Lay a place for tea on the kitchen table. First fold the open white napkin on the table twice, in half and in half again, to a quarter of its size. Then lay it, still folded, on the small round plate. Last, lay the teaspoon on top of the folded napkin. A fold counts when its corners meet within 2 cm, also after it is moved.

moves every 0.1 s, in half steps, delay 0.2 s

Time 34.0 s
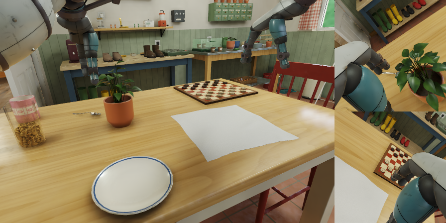C522 R568524399500600499458501591119t521486652i530630654m506630655e685500339 L437528389500600499543499410119t522514652i530370654m506370654e399524275

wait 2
R500502500 L500502500
Re501492497 Le500494496
Re502486495 Le501490493
Re504482494 L500500500e503486490
Re503482492 Le504488490
Re503478492 Le504484488
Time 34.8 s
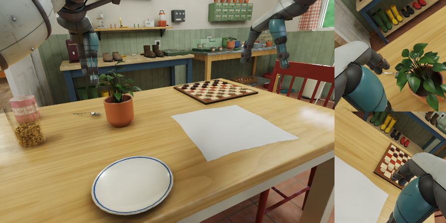C522 R568524399501600500458501591119t521486652i530630654m506630655e685499338 L437528389500600499543500410119t522514652i530370654m506370654e399523274

R500504500e503476492 Le504482488
Re503474490 Le505478485
Re503472490 L500504500e504476483
Re503470490 Le504472483
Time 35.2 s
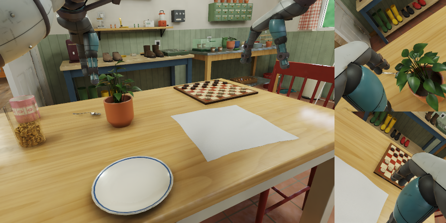C522 R568525399501600499458501591119t521486652i530630654m506630655e685494337 L437528389500600499543500410119t522514652i530370654m506370654e400520272

Re503472490 Le506474483
Re502472488 L500502500e508472482
R500502500e500472489 Le508470482
Re500470489 Le509468484
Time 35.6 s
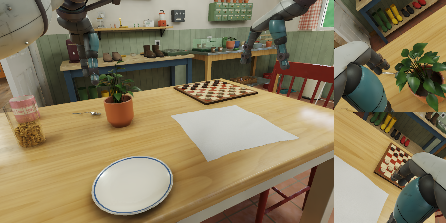C522 R568525399501600499458501591119t521486652i530630654m506630655e686487334 L437528389500600499543499410119t522514652i530370654m506370654e401512267

R500502500e500472489 Le510468483
Re499472487 Le510466483
Re497472488 Le510464483
Re497474488 Le513464484
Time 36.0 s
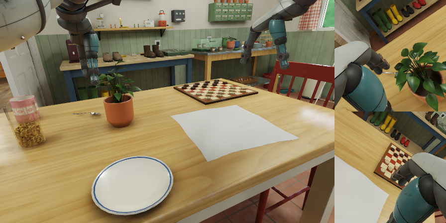C522 R568525399501600499458501591119t521486652i530630654m506630655e686482332 L437528389500600499543499410119t522514652i530370654m506370654e403507265

Re495476487 Le515464483
R500500500e495476487 Le515460483
Re494476485 L500500500e516458485
Re494478485 Le517458484
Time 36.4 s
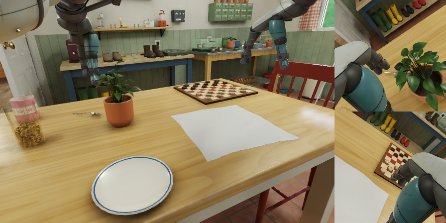C522 R568525399501600499458501591119t521486652i530630654m506630655e685477329 L437529389500600499543499410119t522514652i530370654m506370654e405499261

R500500500e494480485 L500500500e516460487
R500498500e496484489 L500498500e513468490
Re496490491 L502500499e512478493
R500498500 L500498500e509484494
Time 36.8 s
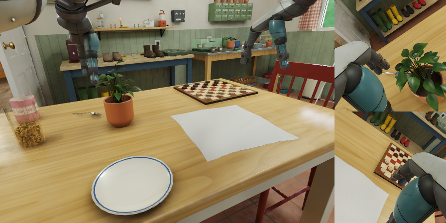C522 R568525399500600499458501591119t521486652i530630654m506630655e684471326 L437528389500600499543499410119t522514652i530370654m506370654e409488258

R498494501 Le505484496
R500496500 L498496501
hold
L500496500
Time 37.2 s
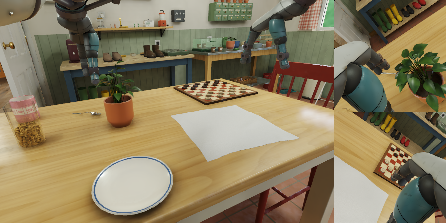C522 R568525399501600499458501591119t521486652i530630654m506630655e683470325 L437528389500600499543499410119t522514652i530370654m506370654e411486257

hold
hold
hold
R502502499t500502501i500498501m500498500 L505480485t500498501i500502501m500502500
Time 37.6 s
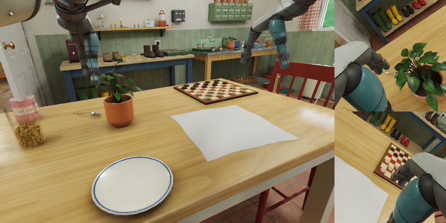C522 R568525399501600499458501591119t521486652i530630654m506630655e683470325 L437528389500600499543499410119t522514652i530370654m506370654e411486257

R503508497500502500500t500505501i500495501m500494500 L511462468t500495501i500505501m500506500
R504510494t500508501i500492501m500491500 L520448449t500492501i500508501m500509500
R504512494500502500500t500510501i500490500m500490500 L537448438t500490501i500510500m500510500
R506516493500504500500t500511500i500490500m500489500 L560466439t500489500i500510500m500511500
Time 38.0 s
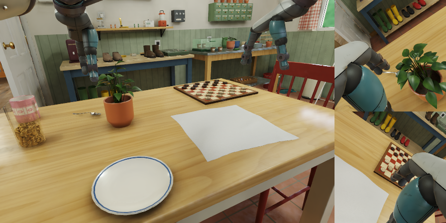C522 R569526399501600499458501591119t521489653i530627654m506628654e684470324 L438525385500600499543500410118t522511653i530373654m506372654e409485254

R508520493501504502500t500511500i500490500m500489500 L581490450t500489500i500510500m500511500e506508493
R508524493501504502500t500511500i500490500m500489500 L594512460t499489500i500510500m500511500e515518505
R510524494502506499500t500511500i500489500m500489500 L598518469t499489500i500511500m500511500e525526514
R511532489t500511500i500489500m500489500 L601530472t500489500i500511500m500511500e532534521
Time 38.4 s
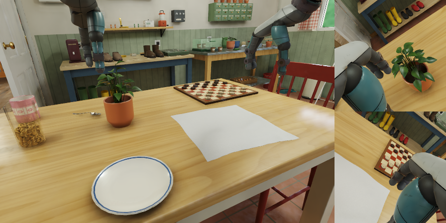C522 R570529397500600499460501592092t522502653i530614655m506615654e685470323 L450518373500600500543500410092t522498653i530386655m506385654e407486249

R509526490500504500500t500510500i500489500m500489500 L600528479500502500500t500490500i500511500m500511500
R509528490500506500500t500509500i500495500m500495500 L597534489500504500500t500491500i500505500m500505500
R509528490501506502500t500502500i500495500m500495500 L597540500498506501500t500498500i500505500m500505500
R510526492501504502500t500502500i500497500m500496500 L594544510497508499500t500498500i500503500m500503500e548532539
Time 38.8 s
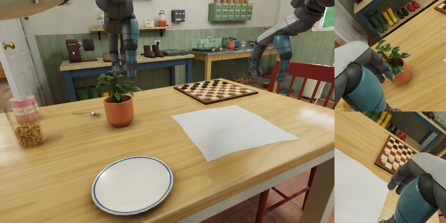C522 R572536395500600499464501593063t522516653i530599655m506600655e686472320 L473524366500600500542500409063t521484653i530401655m506401654e416494254

R510526492500504500500t500499500i500499500m500499500 L593546517500508500500t500501500i500501500m500501500e549528536
R508522493502504499500t500507499i500495499m500498499 L592546519502508499500t501493499i500505499m500502499e551528536
R506518493500504500500t500501500i500499500m500499500 L592546519502510499500t500499500i500501500m500501500
R506518493500504500500t500501500i500498500m500499500 L587548517500508500500t500499500i500502500
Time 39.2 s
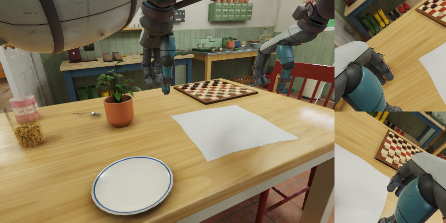C522 R574541393500600500467500594057t522518653i530596655m506596655e687473318 L491533368499600499538500407058t521482653i530404655m506404654e424500260

R505512496t500499500i500502500 L582542517502508499500t500501500i500499500
R503510497500502500500i500501500 L566534514502506499500i500499500e539516523
R503508497 L545526510502504499500
R501504497 L522510506
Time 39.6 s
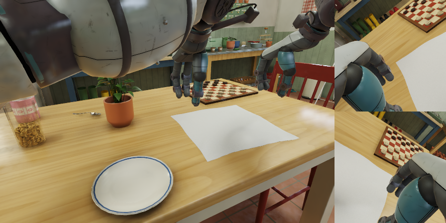C522 R575545392500600500470500595054t522521653i530594655m506595654e687474317 L510542372500600500532500405054t522480653i530406655m506404654e436506267

L506504500
hold
hold
R499504503 L499502503
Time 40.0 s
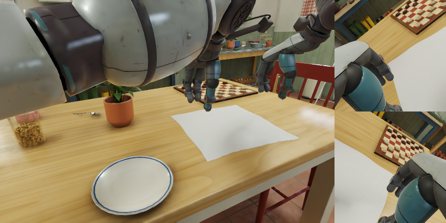C522 R576546391500600500470500595054t522521653i530595655m506595654e687474317 L516546373500600500530500405054t522479653i530405655m506405654e440507269

R496518512 L496518512
R494536522 L494536522
R488554535 L490556534
R486564546 L487566544
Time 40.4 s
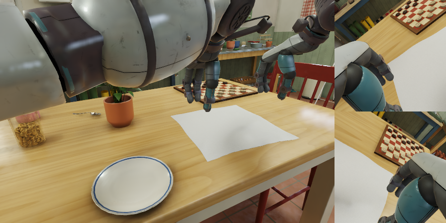C522 R575547393500600500470500595054t522521653i530595655m506595654e687475317 L516547374500600501530501405054t522479653i530405655m506405654e440507269

R487568544 L489570543499500498500
R490566534 L490568534
R495560519 L495560519
R499550507 L498550505
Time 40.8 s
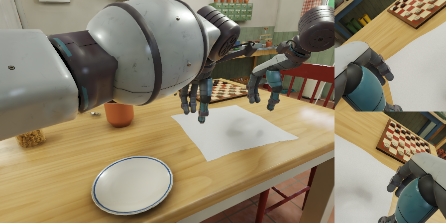C522 R573561401500600499470501595054t522521653i530595655m506595654e679484318 L513561382500600499530499405054t522479653i530405655m506405654e445510270

R500536500 L498534501
R500524500 L500524500
R500516500 L500518500
R502514499 L500514500
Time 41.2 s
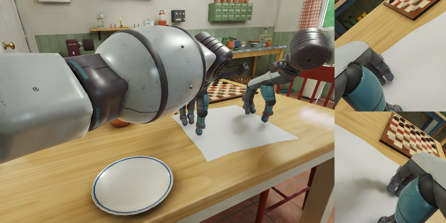C522 R572572403500600500470500595054t522521653i530595655m506595654e675490318 L513572385500600500530500405054t522479653i530405655m506405654e448513269

L499514498
R500512500
Rt500500501
hold
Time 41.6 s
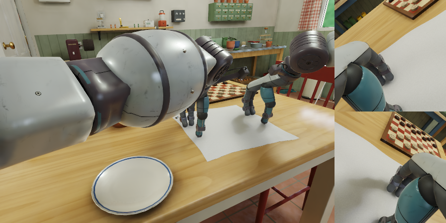C522 R572572403500600500470500595054t521521653i530596655m506595654e675490318 L513573385500600500530500405054t522479653i530404655m506404654e449513269

Rm500500501 Lt500501501
Li501501500m500501501
Rt501501500i500498500m500499500 Lt500500501i500502500
R503510501t501505500i500495500m500495500 L498510501t500496500i500505500m500505500
R503508501 L498508501i500505500
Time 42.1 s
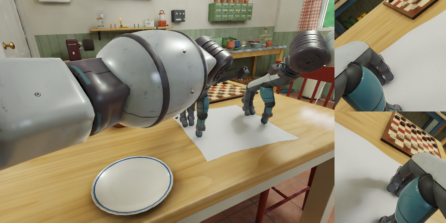C522 R572572403500600500470500595054t521521653i530595655m506595654e675490318 L513573385501600500530500405054t522478653i530404655m506404654e448513269

Ri500495500 Lt500495500i500505500m500505500
R501506502t500505500i500495500m500495500 L499506503i500505500m500504500
Ri500495500 Li500505500m500504500
Rt500505500i500495500m500495500 Lt500495500i500505500m500504500
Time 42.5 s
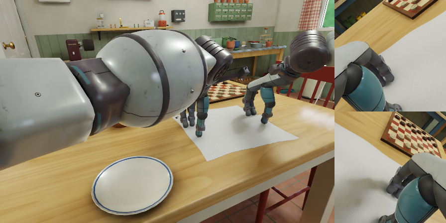C522 R572572403500600499470501595048t521523653i530591655m506591654e675490318 L513572385501600500530500405048t521477653i530409655m506409654e448513269

Rt500506500i500495500m500495500 L498508501t500495500i500505500m500504501
Ri500495500 Lt500494500i500505500m500504501
R501508502t500507500i500495500m500495500 Lt500494500i500505500m500505500
R501510502t500507499i500495500m500495500 Lt500494500i500505500m500505500
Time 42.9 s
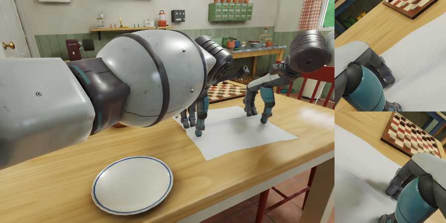C522 R572572403500600500470500595038t521526654i529584655m506584654e675490318 L513572385501600500530499405039t521474654i530415655m506414654e448513269

Rt500507499i500495500 L498510501t500493500i500506500m500505500
Rt501508499i500495500m500495500 Lt500493499i500506500m500505500
Ri500495500m500495500 Lt500492499i500506500m500505500
R501510502t500505500i500495500m500495500 L498512501t500492499i500506500m500505500
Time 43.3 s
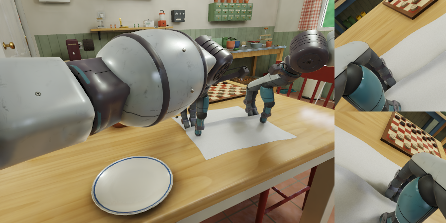C522 R572572403500600500470500595029t521529653i529579655m506579654e675490318 L513572384501600500530499405031t521471654i530421655m506419655e448513269

Rt500505500i500494500m500495500 Li500506500m500505500
Rt500505500i500494500m500495500 L499510498t500495500i500507500m500505500
Rt500506500i500494500m500495500 Lt500495500i500508499m500505500
Rt500507500i500494500m500495500 Lt500496500i500509499m500505500
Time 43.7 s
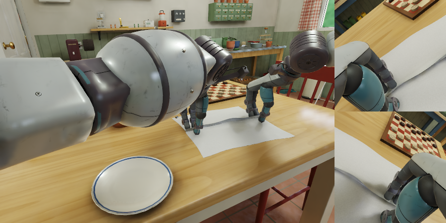C522 R572572403500600500470500595019t521533653i529572655m506573654e675490318 L513572385501600501530500405016t521463653i530426656m506426655e448513269

Rt500508500i500494500m500495500 Lt500495500i500509499m500505500
Rt500509499i500493499m500495500 Lt500495500i500507499m500505500
R501510504t500510499i500494499m500495500 Lt500495500m500505500
Rt501510499m500495500 Lt500494500i500504499m500505500
